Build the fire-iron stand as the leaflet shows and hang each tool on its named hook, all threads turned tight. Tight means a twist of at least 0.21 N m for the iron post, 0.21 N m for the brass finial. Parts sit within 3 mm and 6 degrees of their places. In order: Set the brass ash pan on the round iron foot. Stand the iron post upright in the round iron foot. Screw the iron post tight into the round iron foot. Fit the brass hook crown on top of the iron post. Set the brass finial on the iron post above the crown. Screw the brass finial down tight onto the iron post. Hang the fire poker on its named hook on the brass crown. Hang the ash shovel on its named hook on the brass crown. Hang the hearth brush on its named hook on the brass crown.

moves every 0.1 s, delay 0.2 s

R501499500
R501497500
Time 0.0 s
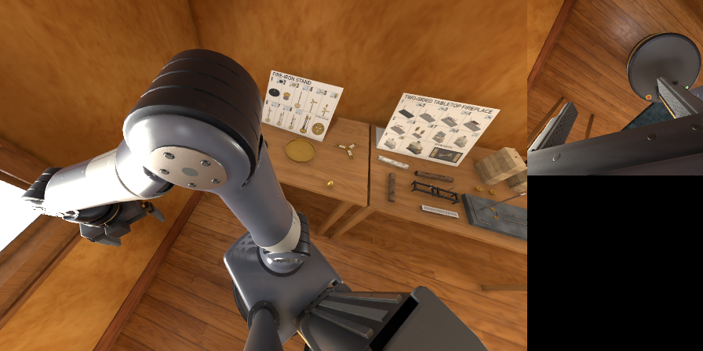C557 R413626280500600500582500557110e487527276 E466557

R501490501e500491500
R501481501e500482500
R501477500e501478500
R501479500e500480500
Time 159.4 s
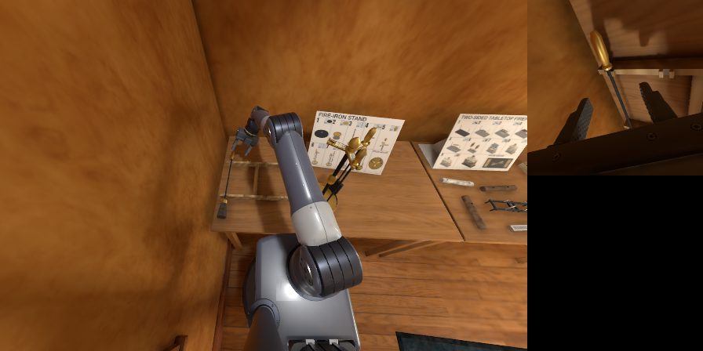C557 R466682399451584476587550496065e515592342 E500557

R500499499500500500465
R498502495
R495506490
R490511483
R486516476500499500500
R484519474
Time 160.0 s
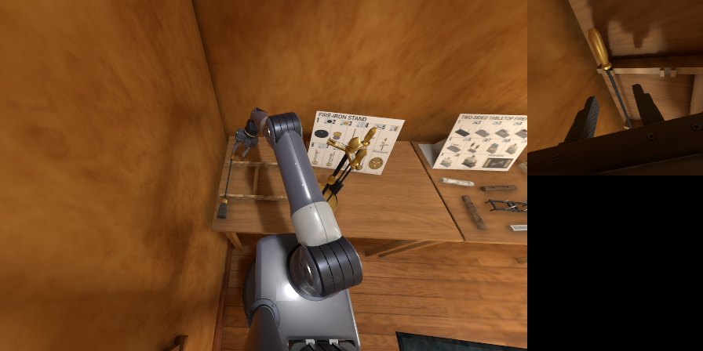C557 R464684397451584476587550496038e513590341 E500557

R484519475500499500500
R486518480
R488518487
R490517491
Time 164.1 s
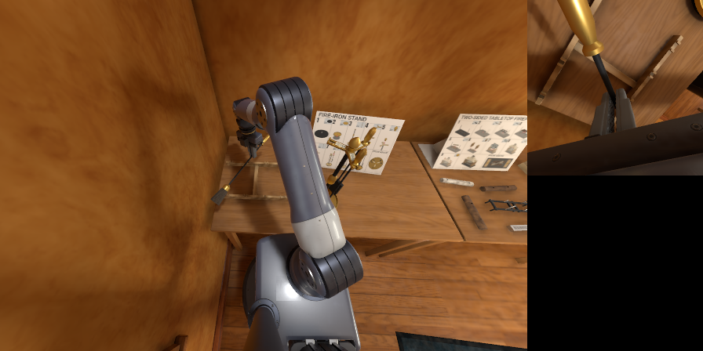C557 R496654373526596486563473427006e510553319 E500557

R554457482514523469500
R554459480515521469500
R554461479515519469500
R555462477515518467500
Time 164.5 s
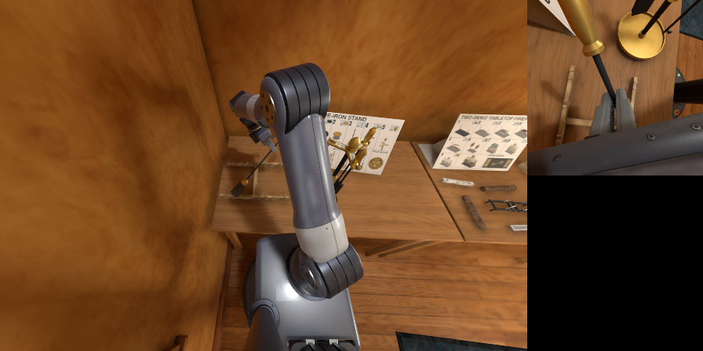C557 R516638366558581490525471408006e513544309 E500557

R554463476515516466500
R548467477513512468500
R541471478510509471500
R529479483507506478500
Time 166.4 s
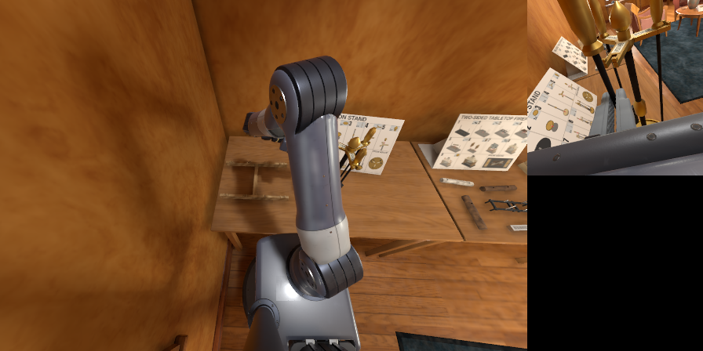C557 R548617352595526484484500401006e516541307 E500557

hold
R503501499
R506503498
R511506497
R514507497
R514507496
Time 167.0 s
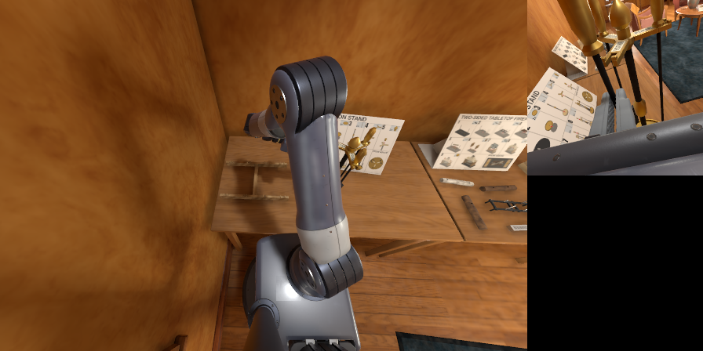C557 R549618352595526485484500401006e517541308 E500557

R514505494
R514502492
R514501491
R512502491
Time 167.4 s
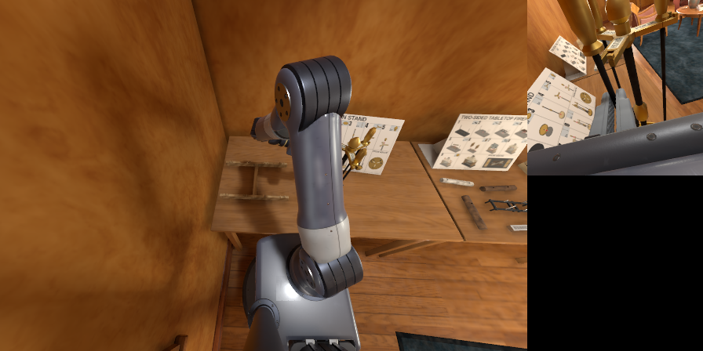C557 R555621350595526485484500401006e519541308 E500557

R509503493
R506505496
R503506498
R501505499
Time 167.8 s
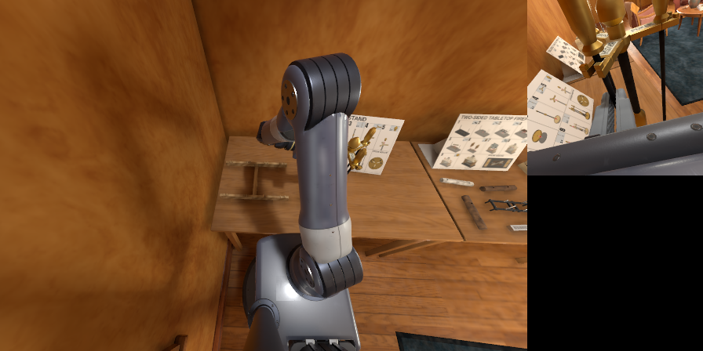C557 R560623347595526485484500401006e521540308 E500557

R501504499
hold
hold
hold
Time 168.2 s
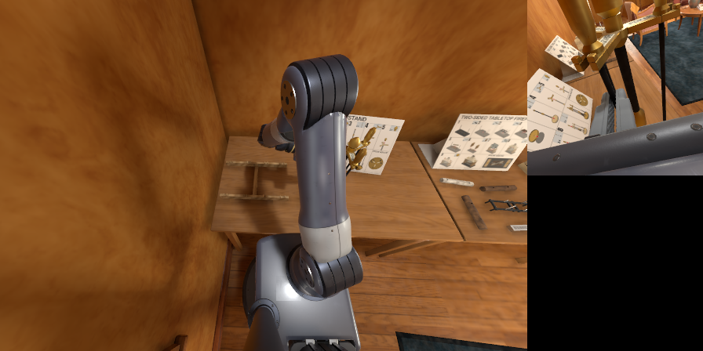C557 R560624347595526485484500401006e521541309 E500557

hold
R501501499500500500520
hold
hold
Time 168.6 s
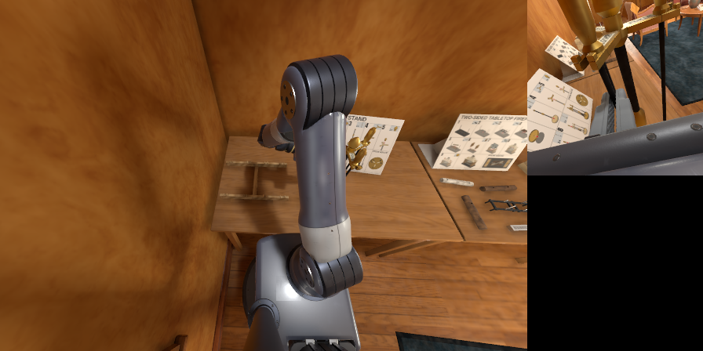C557 R560624347595525485484500401006e521541309 E500557

hold
hold
hold
hold
R501499499
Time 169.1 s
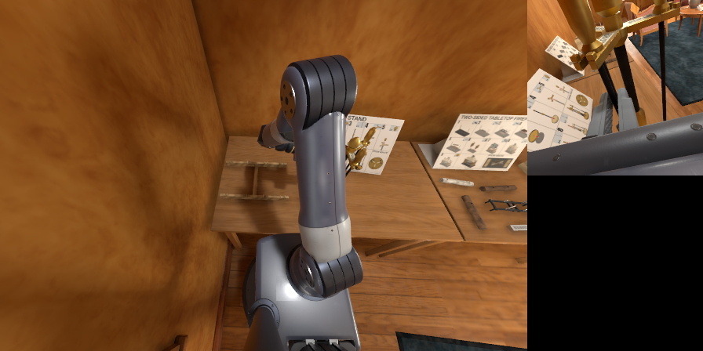C557 R560625347595526485484500401019e520541309 E500557

hold
hold
hold
R496498500
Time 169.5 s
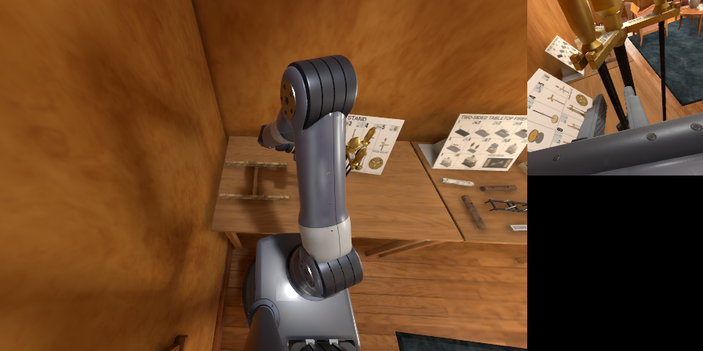C557 R560625347595526485484500401026e521541309 E500557

R491497501
R483495502
R477493503
R471492504
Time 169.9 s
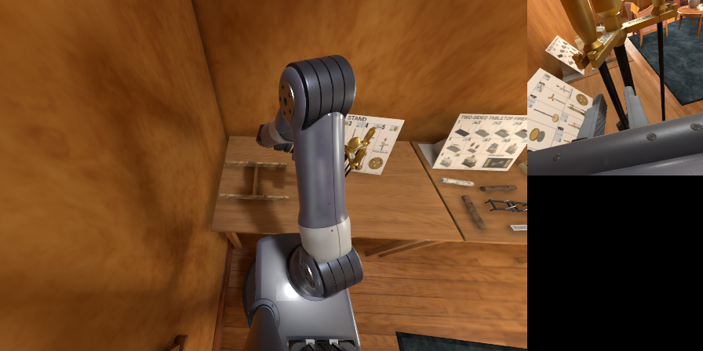C557 R557624347595526485484500401026e518541309 E500557

R468491505500500500540
R468491505500500500540
R472492504500500500540
R479494503501500500540
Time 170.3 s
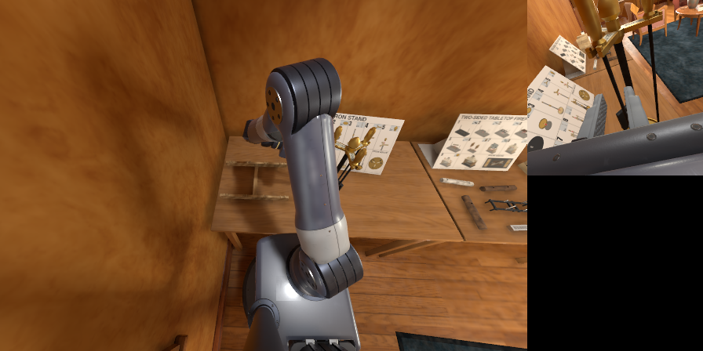C557 R542620350595526485484500401039e513543308 E500557

R488496501501500500532
R495498500
hold
hold
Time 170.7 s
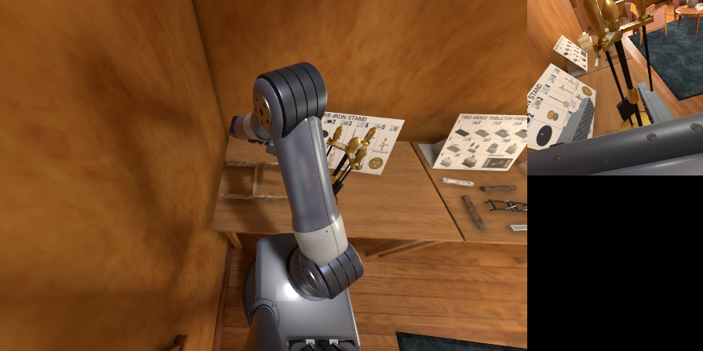C557 R535618351595526485484500401075e510544308 E500557

hold
R501499499
hold
hold
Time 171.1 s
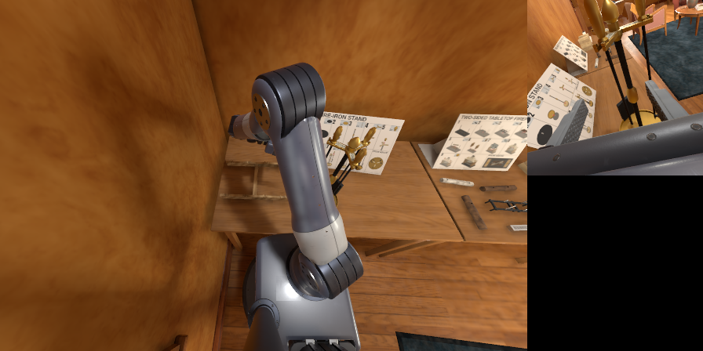C557 R535618351595526485484500401080e509544308 E500557

hold
hold
hold
hold
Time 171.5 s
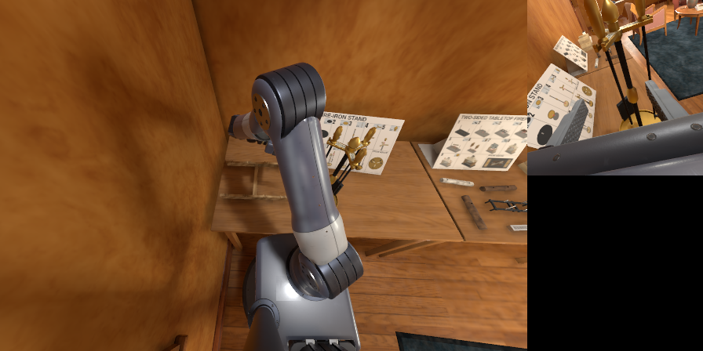C557 R535618351595526485484500401080e509544308 E500557

hold
hold
hold
hold
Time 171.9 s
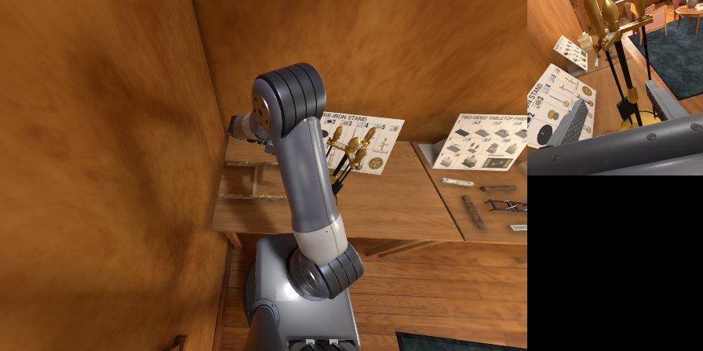C557 R535618351595526485484500401080e509544308 E500557

done
